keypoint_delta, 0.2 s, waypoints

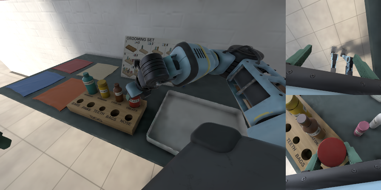R -42 300 340, -35 83 44, 78 1 62, 56. L -363 223 55, 0 100 0, 81 0 58, 110. Base. Head -35 41. Camera 403, 0 66 75, 100 0 0

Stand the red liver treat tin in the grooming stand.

R500503500504500503496500497 L500500500 B500500500 E501500
